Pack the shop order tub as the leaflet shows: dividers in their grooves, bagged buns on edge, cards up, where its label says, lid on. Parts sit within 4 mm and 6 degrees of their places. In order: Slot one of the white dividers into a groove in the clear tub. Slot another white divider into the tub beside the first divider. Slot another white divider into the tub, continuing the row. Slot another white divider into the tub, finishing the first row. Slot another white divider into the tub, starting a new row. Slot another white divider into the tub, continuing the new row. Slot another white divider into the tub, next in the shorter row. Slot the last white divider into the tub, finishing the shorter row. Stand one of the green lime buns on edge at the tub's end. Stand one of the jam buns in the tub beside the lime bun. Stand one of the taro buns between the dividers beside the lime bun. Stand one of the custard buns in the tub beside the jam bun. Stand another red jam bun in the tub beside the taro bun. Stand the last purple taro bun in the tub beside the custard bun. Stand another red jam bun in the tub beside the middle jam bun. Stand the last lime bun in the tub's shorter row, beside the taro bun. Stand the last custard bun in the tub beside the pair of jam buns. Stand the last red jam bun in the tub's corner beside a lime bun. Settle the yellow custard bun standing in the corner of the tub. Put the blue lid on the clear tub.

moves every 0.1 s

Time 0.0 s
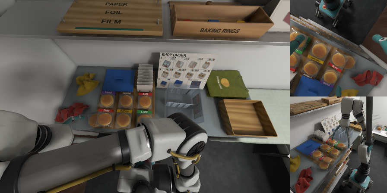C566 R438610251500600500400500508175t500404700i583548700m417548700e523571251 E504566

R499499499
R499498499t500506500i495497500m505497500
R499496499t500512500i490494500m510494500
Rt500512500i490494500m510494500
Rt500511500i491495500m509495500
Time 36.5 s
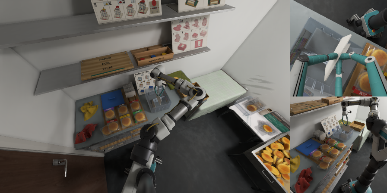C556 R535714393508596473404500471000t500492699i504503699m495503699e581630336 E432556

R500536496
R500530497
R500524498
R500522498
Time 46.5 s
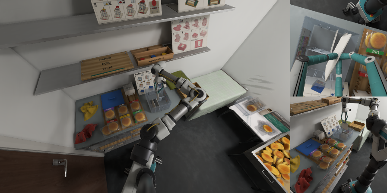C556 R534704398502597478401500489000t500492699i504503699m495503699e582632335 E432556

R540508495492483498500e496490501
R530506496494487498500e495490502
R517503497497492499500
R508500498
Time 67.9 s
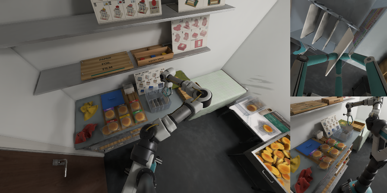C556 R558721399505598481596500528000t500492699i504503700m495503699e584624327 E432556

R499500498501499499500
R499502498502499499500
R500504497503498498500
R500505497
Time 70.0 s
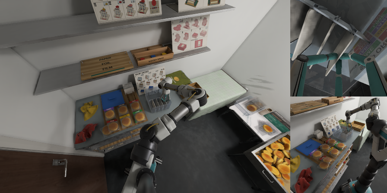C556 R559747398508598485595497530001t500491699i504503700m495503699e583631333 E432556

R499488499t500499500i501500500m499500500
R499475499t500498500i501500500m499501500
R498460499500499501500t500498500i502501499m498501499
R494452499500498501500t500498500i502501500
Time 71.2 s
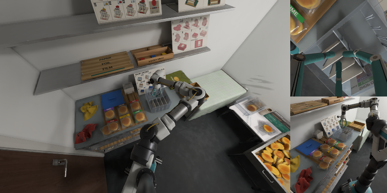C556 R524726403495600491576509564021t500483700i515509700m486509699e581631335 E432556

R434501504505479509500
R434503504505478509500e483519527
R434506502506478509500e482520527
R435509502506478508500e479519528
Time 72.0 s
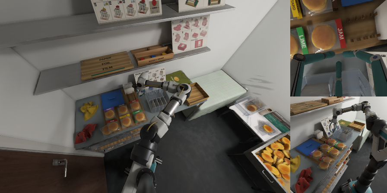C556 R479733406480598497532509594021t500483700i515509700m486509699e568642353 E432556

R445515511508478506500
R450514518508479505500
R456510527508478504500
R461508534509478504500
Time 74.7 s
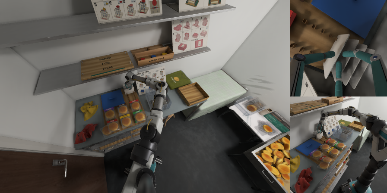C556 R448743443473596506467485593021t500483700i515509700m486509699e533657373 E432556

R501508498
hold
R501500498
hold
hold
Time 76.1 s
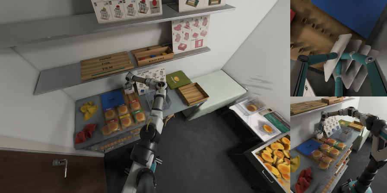C556 R448745443473596506467485593004t500490700i505504700m493505700e533658373 E432556

R501488498t500511497i495496497m507495497
R501479497t500514496i489492495m513492495
R502474493501501501500t500513495i486490493m514490493
R504476486503503500500i486489493
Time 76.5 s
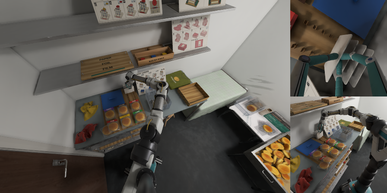C556 R449740442472596507468484593000t500494699i504505699m495505699e535657372 E432556

R509485472507506500500m513490494
R514493457510509501500i488490494
R523494446510513502500e553479476
R529487445508517503500e552481473
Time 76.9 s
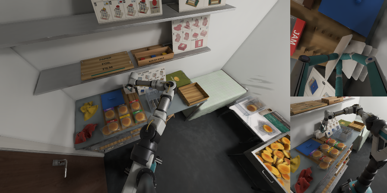C556 R453737431473595519477475594000t500494699i504505699m495504699e548651367 E432556

R535476454504520503500e547482472
R538468467500521503500
R541461479496522503500
R542456487493522503500
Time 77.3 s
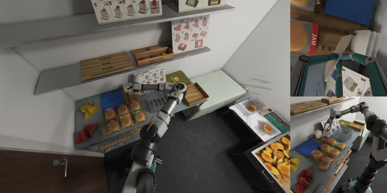C556 R465728420476593528501472596000t500493699i504505699m495504699e564645357 E432556

R542454490492522502500
R543454491492522502500
R543456492493522502500e522494478
R544459493493523502500e521495478
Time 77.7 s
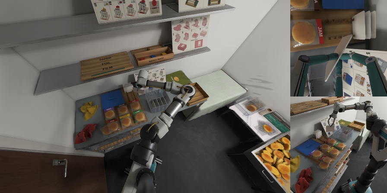C556 R482711417480595525530481593000t500493699i504505699m495504699e573641349 E432556

R545463496494523502500e519496479
R546468498494523502500
R548474500495523502500
R550479502495523502500
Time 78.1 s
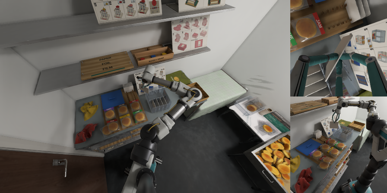C556 R498701416484596524555489583000t500493699i504505699m495504699e580639340 E432556

R552485505496522502500
R553490507496523502500e513497481
R555496510496523502500e512499482
R557501512496523502500i489490494e511499483
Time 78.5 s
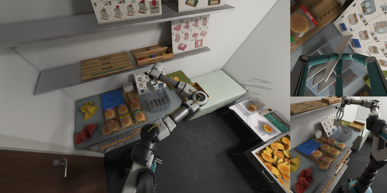C556 R517698419487597523575494565000t500493699i504505699m495504699e585637333 E432556

R559507515497523502500e509500486
R559512516498523502500e508502488
R559516517498523502500e506504491
R557517518498521501500
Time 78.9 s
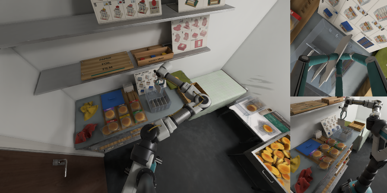C556 R537703425491597522590499543000t500493699i504504699m495504699e588637327 E432556

R548515515499518501500
R536511512500514501500
R521506506
hold
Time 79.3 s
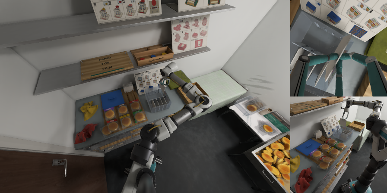C556 R550707429492597523596501529000t500493699i504504699m495504699e589637325 E432556

R502499499500501499500
R499499499
hold
hold
hold
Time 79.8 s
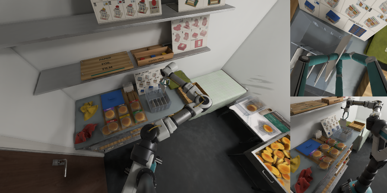C556 R550707429493597523596500528000t500493699i504504699m495504699e589637325 E432556

R498498499
R496498499t501513495i490491495m512491494
R496499500
R496499500
hold
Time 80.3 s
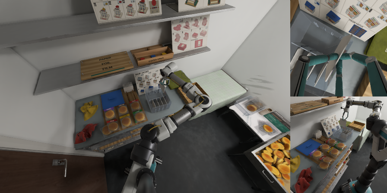C556 R549707429493597523596500528000t500493699i504504699m495504699e589637325 E432556

hold
hold
R498508499
R498519500
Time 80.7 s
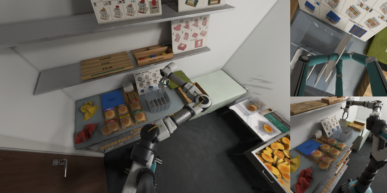C556 R549708429493597523596500528000t500493699i504504699m495504699e589637326 E432556

R497532502
R497539503e498513508
R498538502501499500500e498515509
R498531501
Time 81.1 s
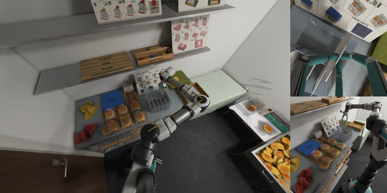C556 R549721430493597523596500529000t500493699i504504699m495504699e589641327 E432556

R499524500
R499522499t501514495m511491495
R499526499
R499532498
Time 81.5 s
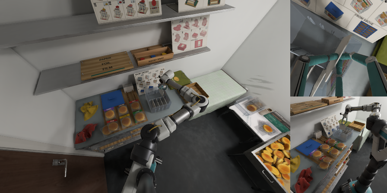C556 R549730430493597523596500529000t500494699i504504699m495504699e589643328 E432556

R499537498
R499538499e495514511
R499535499e495514511
R499529499e495511510
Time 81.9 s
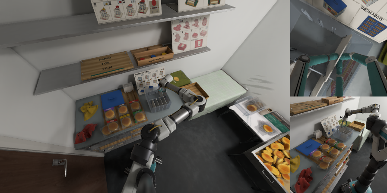C556 R549743430493597523596500529000t500494699i504504699m495504699e588646330 E432556

R499518498e496508508
hold
hold
hold
hold
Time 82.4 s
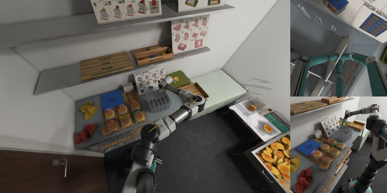C556 R549747430493597523596500529000t500493700i505505699m495505699e587647330 E432556

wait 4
R499499499t501507498i495495498m506495498
R499498499t500499500i500500501m500500501
R499489499i501500500m499500500
R499476499t500499499i501501499m499501499
R498461498500500499500t500499499i502501499m498501499
R495452497500499499500t500498500i503501500m497501500
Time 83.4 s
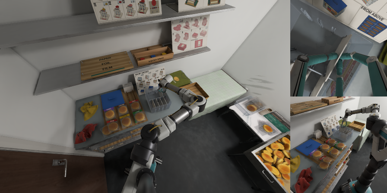C556 R549743430493597523596500529004t500491699i506506699m494506699e588645329 E432556

R483454494500495498500t500492500i508503500m492503500e498491501
R470462492501489496500e495494507
R455474488501484494500
R446484486501481493500
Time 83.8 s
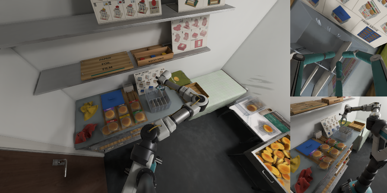C556 R541727428495597524592496538020t500483699i514509699m486509699e587642329 E432556

R441490485501479493500
R440493485500478493500m500499500
R440496485500478492500e480501528
R440498486500478492500e477504531
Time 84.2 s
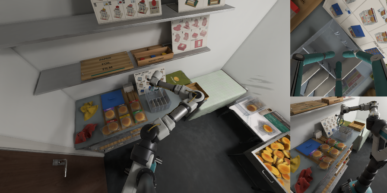C556 R521725423497597523579488560021t500483699i514509699m486508699e583640336 E432556

R441502486500478492500e475506532
R441504488500478492500
R442509488500478492500
R442512490500479492500
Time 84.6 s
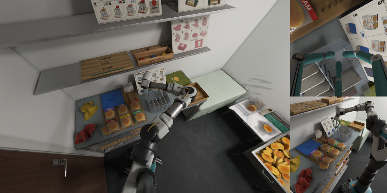C556 R501726420501597523559481578021t500483699i514509699m486508699e574641348 E432556

R443518491499479491500
R444522493499479491500
R445524498498479491500
R448523503498479491500
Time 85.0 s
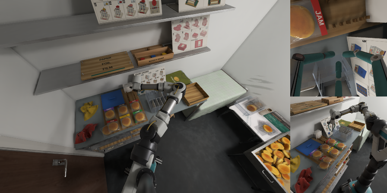C556 R483733418506597522535477591021t500483699i514509699m486508699e560645360 E432556

R450519512498478491500
R453514519498478491500
R455509526498478491500
R457505532498479492500
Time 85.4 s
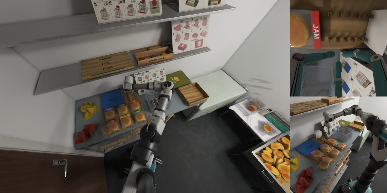C556 R467739424511597521508478597021t500483699i514509699m486508699e542654370 E432556

R459501538499479492500
R461497542499479492500
R463495544498479492500e439519510
R466494543498480493500e439515507
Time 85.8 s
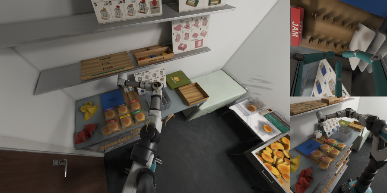C556 R453740438515597521482482597021t500483699i514509699m486508699e522662375 E432556

R472493536499483494500e444510505
R479494527500487495500
R488495515500492497500
hold
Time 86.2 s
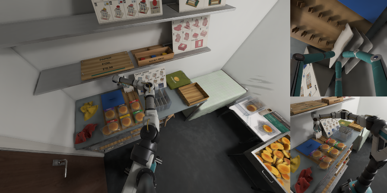C556 R446739449517596522465486592021t500483699i514509699m486508699e507665376 E432556

hold
R501498499
hold
hold
R501506499501500500500
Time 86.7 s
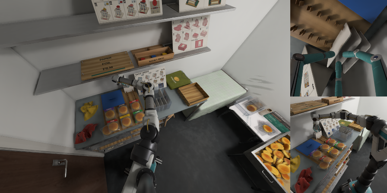C556 R445739450517596522464485592021t500483699i514509699m486508699e506665376 E432556

R502513499502500500500
R502517499
R502514499
R501509498
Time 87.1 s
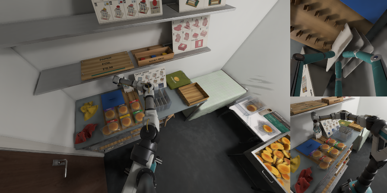C556 R446744450517596523464484592021t500483699i514509699m486508699e507666376 E432556

hold
hold
hold
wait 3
R502498498
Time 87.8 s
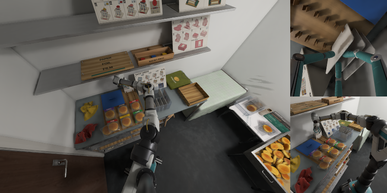C556 R446745450517596524464484592021t500483699i514509699m486508699e507667376 E432556

hold
hold
R501498498
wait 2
R501499498t500504500i497497500m503498500
R501500497
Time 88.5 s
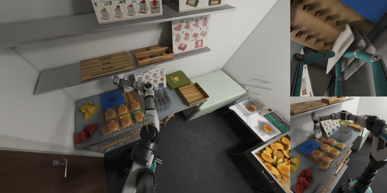C556 R446745450517596524464484592021t500483699i514509699m486508699e507666376 E432556

Rt500504500m503498500
Rt500504500i497498500m503498500
Rt500504500i497498500m503498500
Rt500504500i497498500m503498500
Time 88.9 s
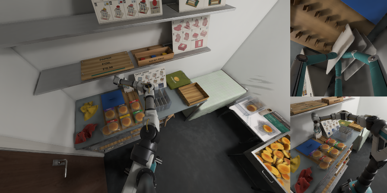C556 R446745450517596524464484592009t500490699i510505699m490505699e507667376 E432556

Rt500504500i497498500m504498500
R501497498t500499500i497498500
R501489498t500499500i501500500m504498500
R501480498m504497500
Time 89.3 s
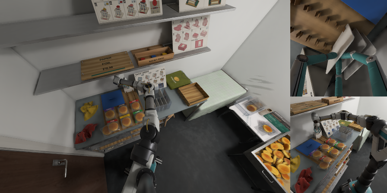C556 R446744449517596524464484592005t500489700i508504699m494504700e507666376 E432556

R502474494m504497500
R503475488501500501500t500504499i495498499m503497498
R507484473504500501500t500508497i489494497m508495496
R512494458506499501500t500512495i485492494m512492493
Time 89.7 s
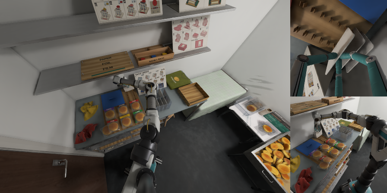C556 R447737445517595526464481591001t500491699i506504699m496503699e512664376 E432556

R517499445507497501500
R522497439506495502500
R529490441504491501500
R536482446501488501500
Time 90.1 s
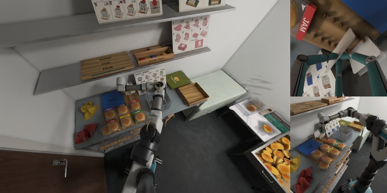C556 R454736426513593535457474587000t500492698i505503698m496503699e530659374 E432556

R541471458497485500500t500510497
R544463468494482499500e556476478
R545458478493480499500e552478475
R545457484492479499500e550484473
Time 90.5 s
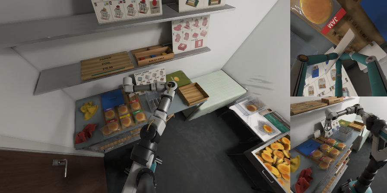C556 R468724415506595532440478577000t500492699i505503698m496503699e550650367 E432556

R545459488493479499500e547484471
R545461490493479499500e542488471
R545464493494479498500
R545468495495478498500
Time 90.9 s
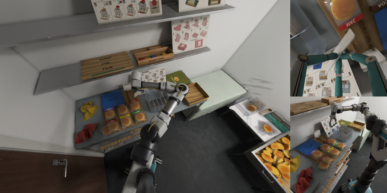C556 R483711412500597525422484561000t500492699i505503698m496503699e565646356 E432556

R546472497496478498500
R546476499497478498500
R546481502498478498500e528499472
R546485504499478498500
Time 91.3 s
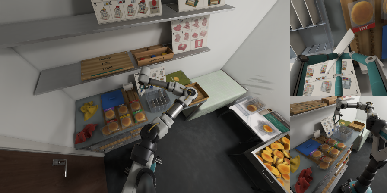C556 R498704412496597522409487539000t500492699i505503698m496503699e576643346 E432556

R546490507500478497500
R547494509500478496500
R546498512501478496500
R546501514502477496500
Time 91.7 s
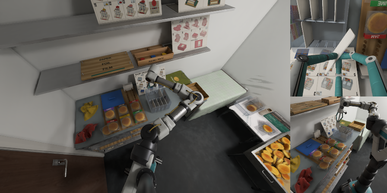C556 R514703416494598521401491513000t500492699i505503698m496503699e583643337 E432556

R545504515503477496500e513505482
R545506516503478495500e510506486
R544507516503479495500e508508489
R542507516503480495500
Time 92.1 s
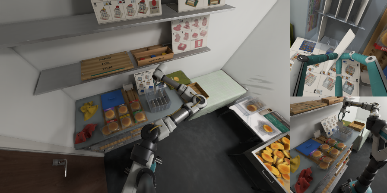C556 R529705422493597522401496487000t500492699i505503698m496503699e587644331 E432556

R535506513503483496500
R526504510503487497500
R515501505502492498500
hold
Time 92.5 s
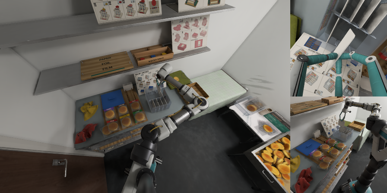C556 R538707425492597523404499472000t500492699i505503698m496503699e589646328 E432556

hold
hold
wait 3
R497499500
hold
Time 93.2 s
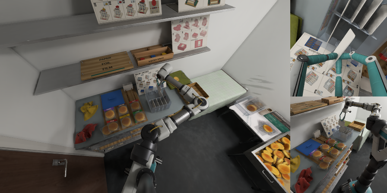C556 R538707425493597523404499472000t500492699i505503698m496503699e589645327 E432556

hold
hold
hold
R498502501497499499500
R497507503494498497500
